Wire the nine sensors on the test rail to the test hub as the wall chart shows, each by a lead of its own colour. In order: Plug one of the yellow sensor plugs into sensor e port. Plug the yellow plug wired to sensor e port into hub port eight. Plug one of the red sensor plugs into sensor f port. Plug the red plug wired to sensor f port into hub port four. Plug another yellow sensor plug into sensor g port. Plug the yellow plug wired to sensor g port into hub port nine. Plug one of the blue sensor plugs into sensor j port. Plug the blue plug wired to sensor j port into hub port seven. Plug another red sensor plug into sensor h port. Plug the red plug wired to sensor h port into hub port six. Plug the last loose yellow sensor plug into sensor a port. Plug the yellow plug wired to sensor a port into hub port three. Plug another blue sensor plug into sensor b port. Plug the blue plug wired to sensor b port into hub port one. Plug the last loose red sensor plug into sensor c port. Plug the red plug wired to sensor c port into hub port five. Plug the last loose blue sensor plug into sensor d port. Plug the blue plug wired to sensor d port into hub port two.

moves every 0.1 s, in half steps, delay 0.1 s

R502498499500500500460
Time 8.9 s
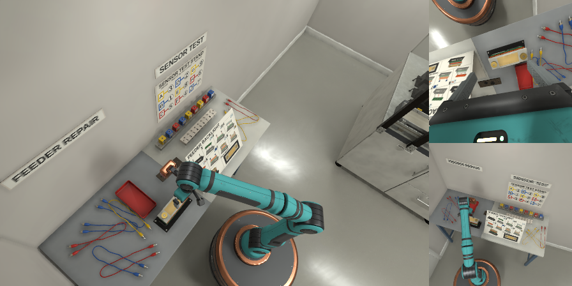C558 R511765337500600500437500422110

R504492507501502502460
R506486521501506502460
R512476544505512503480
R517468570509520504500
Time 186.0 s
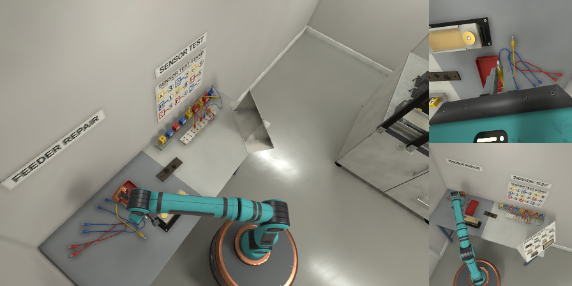C558 R465792321495600502453500412013

R476328519528482567500
R477326516528488567500
R480328512526494567500
R482326509526498567500
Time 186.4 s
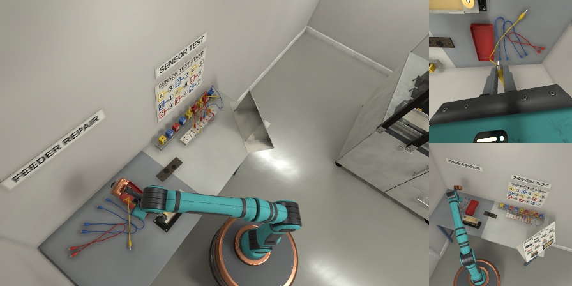C558 R460763324459590516464500407013

R483334507525500568500
R487342506525500568500
R491362505522500560500
R494386502518498553500
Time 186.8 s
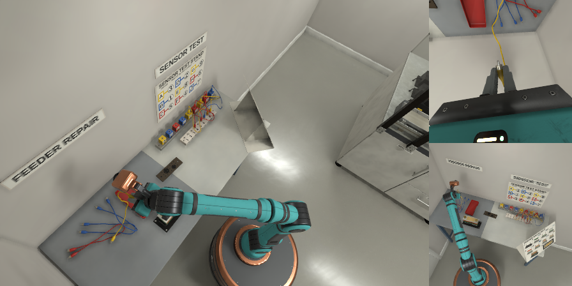C558 R458739326432568527464500407013

R494416502512498538500
R497442503509500525500
R499466502
hold
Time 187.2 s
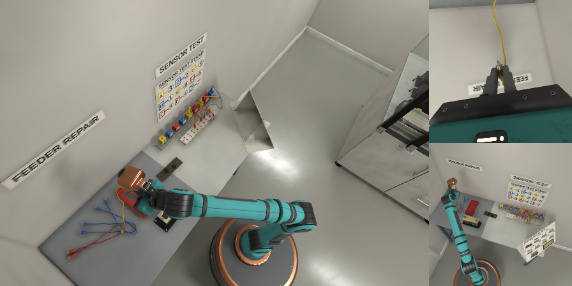C558 R456726326420551531464500407013

R502490499501500502500
R504494499
hold
hold
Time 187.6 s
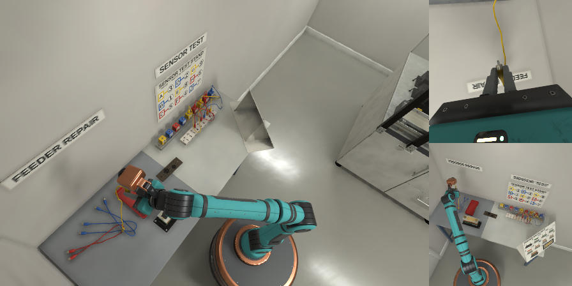C558 R456725326419550531464500407013

hold
hold
R504496501
R505496503
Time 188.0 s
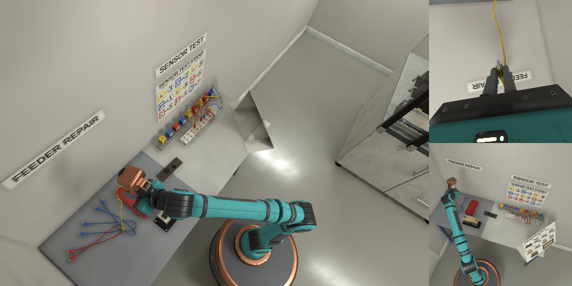C558 R456725326419550531464500407013

hold
hold
R504496501
hold
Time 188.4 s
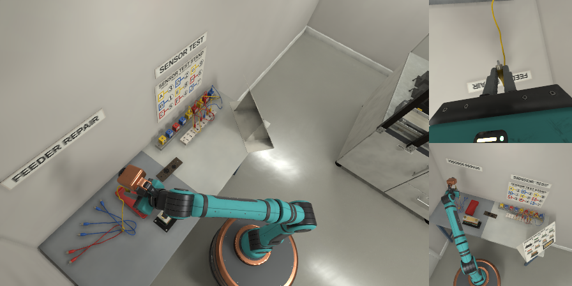C558 R456725326419550531464500407013

hold
hold
hold
hold
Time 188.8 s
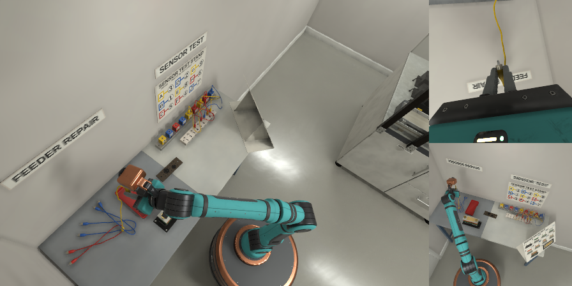C558 R456725326419550531464500407013

hold
hold
hold
hold
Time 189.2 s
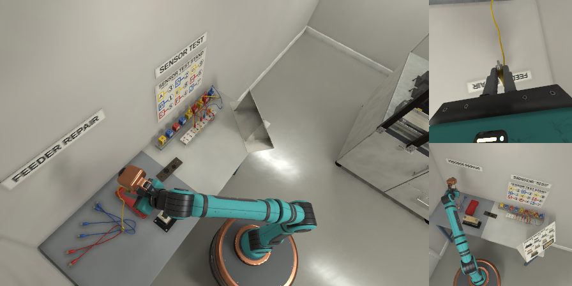C558 R456725326419550531464500407013

hold
hold
hold
hold
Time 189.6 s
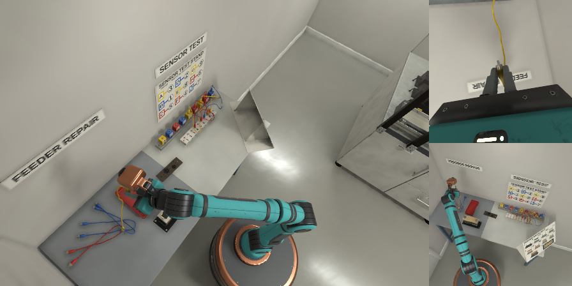C558 R456725326419550531464500407013

hold
hold
hold
hold
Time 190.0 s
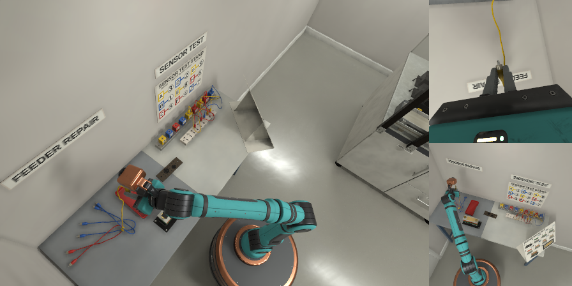C558 R456725326419550531464500407013

hold
hold
hold
hold
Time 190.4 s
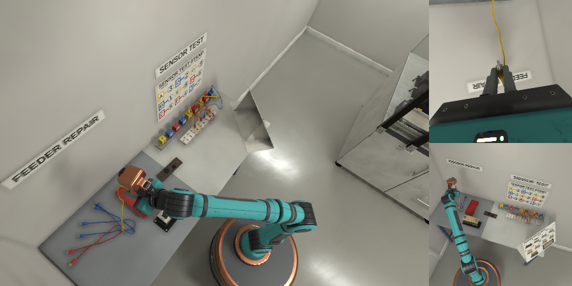C558 R456725326419550531464500407013

hold
hold
hold
hold
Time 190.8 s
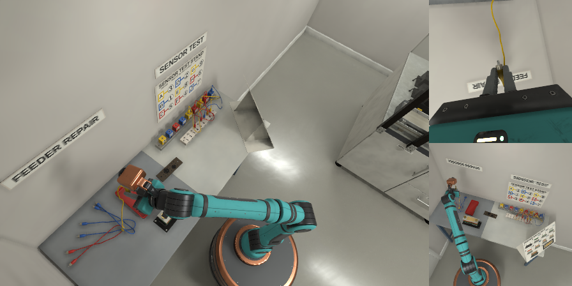C558 R456725326419550531464500407013

hold
hold
hold
hold
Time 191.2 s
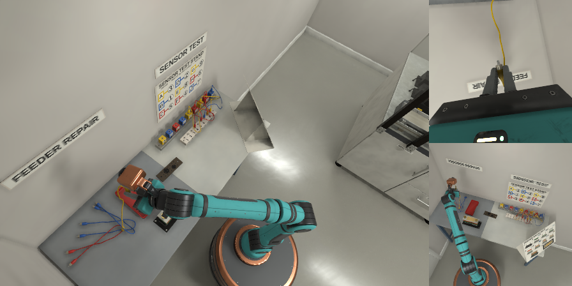C558 R456725326419550531464500407013

hold
hold
hold
hold
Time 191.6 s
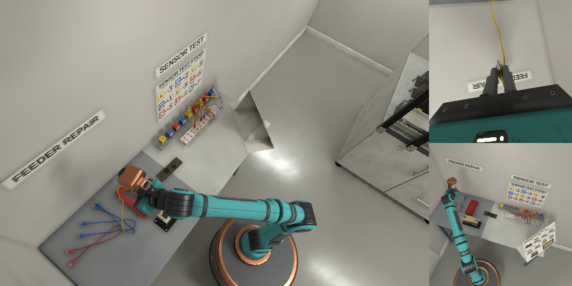C558 R456725326419550531464500407013

hold
hold
hold
hold
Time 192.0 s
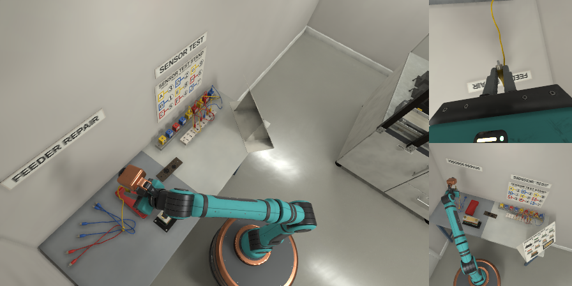C558 R456725326419550531464500407013

hold
hold
hold
hold
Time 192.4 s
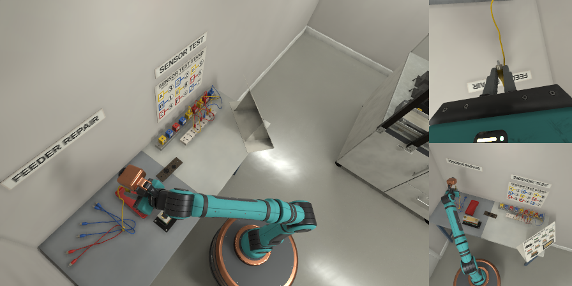C558 R456725326419550531464500407013

hold
hold
hold
hold
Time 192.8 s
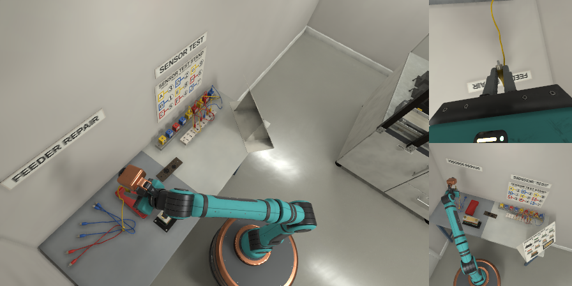C558 R456725326419550531464500407013

hold
hold
hold
hold
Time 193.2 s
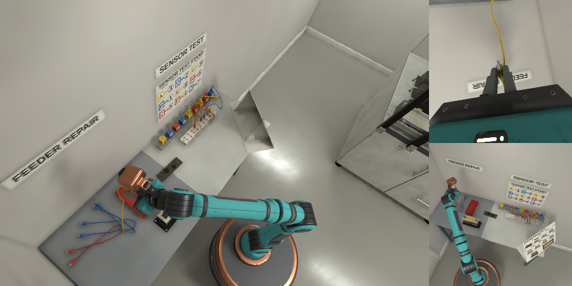C558 R456725326419550531464500407013

hold
hold
hold
hold
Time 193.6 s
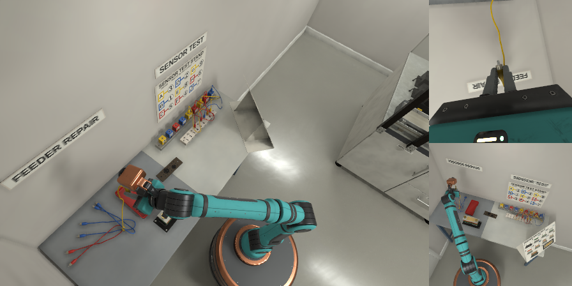C558 R456725326419550531464500407013

hold
hold
hold
hold
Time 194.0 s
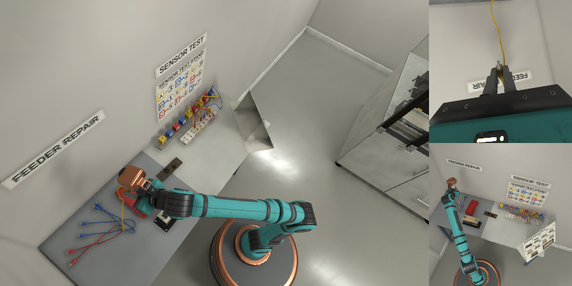C558 R456725326419550531464500407013

hold
hold
R512478505
R522456511501498502500
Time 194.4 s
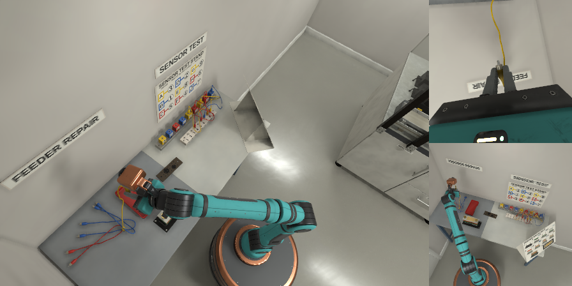C558 R456725326419550531464500407013

R537420523501490502500
R549392535501482504500
R560368546502474508500
R570354552503468510500
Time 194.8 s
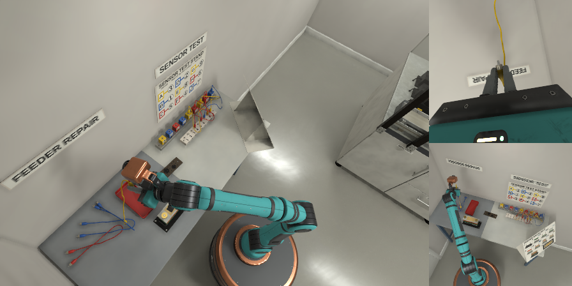C558 R461714329418550527469500405013

R583354561501464512500
R595362568502464514500
R608384577502464514500
R618408584502468514500
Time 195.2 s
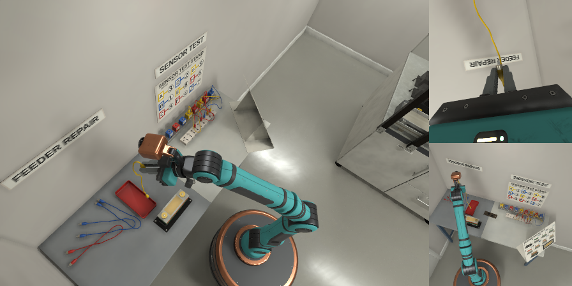C558 R473693338412545512486500401013

R630436591502476514500
R640458595502486514500
R646476595501494512500
R646488595501498512500
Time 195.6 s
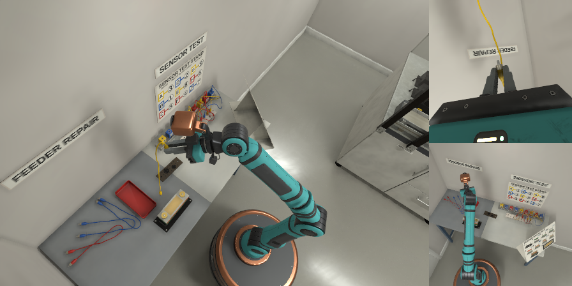C558 R492684352408538501499500400013

R641500593501500510500
R634508590500500508500
R629516587500502506500
R627530586499502504500
